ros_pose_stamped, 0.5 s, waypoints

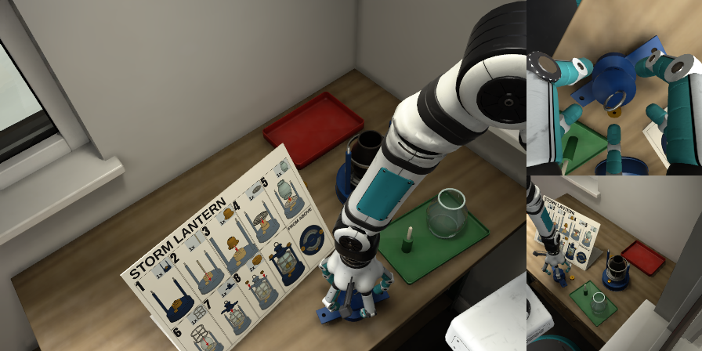R 368 234 81, 0 1 -100, 99 -17 0, 81, tips 0 -49 147, 46 -15 147, 28 39 147, -29 39 147, -46 -15 147. Base. Camera 9 518 1065, 58 -22 -78, -49 -87 -12
pose: {position: {x: 0.3685, y: 0.2335, z: 0.0807}, orientation: {x: -0.765, y: -0.644, z: -0.002, w: 0.002}}
gripper: {position: 0.0812}
thumb: {thumb_x: 0.0000, thumb_y: -0.0490, thumb_z: 0.1467}
index: {index_x: 0.0458, index_y: -0.0148, index_z: 0.1466}
middle: {middle_x: 0.0283, middle_y: 0.0390, middle_z: 0.1467}
ring: {ring_x: -0.0287, ring_y: 0.0392, ring_z: 0.1465}
little: {little_x: -0.0462, little_y: -0.0149, little_z: 0.1466}
base: {forward: 0.0000, left: 0.0000, turn_left: 0.000}

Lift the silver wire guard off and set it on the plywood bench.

pose: {position: {x: 0.4443, y: 0.1655, z: 0.2000}, orientation: {x: -0.725, y: -0.689, z: -0.001, w: -0.001}}
gripper: {position: 0.1198}
thumb: {thumb_x: 0.0000, thumb_y: -0.0682, thumb_z: 0.1468}
index: {index_x: 0.0637, index_y: -0.0207, index_z: 0.1466}
middle: {middle_x: 0.0396, middle_y: 0.0554, middle_z: 0.1468}
ring: {ring_x: -0.0398, ring_y: 0.0554, ring_z: 0.1467}
little: {little_x: -0.0638, little_y: -0.0208, little_z: 0.1467}
